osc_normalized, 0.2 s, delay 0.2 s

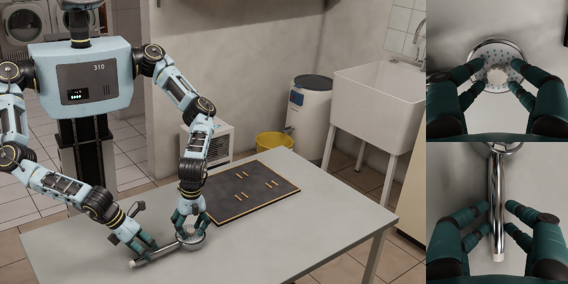R 580 28 32, 24 55 -80, 92 14 37, 21, tips 19 -18 131, 19 18 131, -19 19 131, -19 -18 131. L 565 171 46, 0 0 -100, 10 100 0, 35, tips 19 26 131, 19 -25 131, -19 -25 131, -19 25 131. Base. Camera 1518 -270 932, -77 41 -48, 45 89 3

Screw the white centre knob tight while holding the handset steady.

[0.000, 0.000, 0.000, 0.000, 0.000, 0.000, 0.63, 0.000, 0.000, 0.000, 0.000, 0.000, 0.000, 0.000, 0.000, 0.000, 0.000, 0.000, 0.000, 0.053, -0.002, 0.000, 0.000, 0.000, 0.000, 0.34, 0.000, 0.000, 0.000, 0.000, 0.000, 0.000, 0.000, 0.000, 0.000, 0.000, 0.000, 0.000, 0.000, 0.000, 0.000]
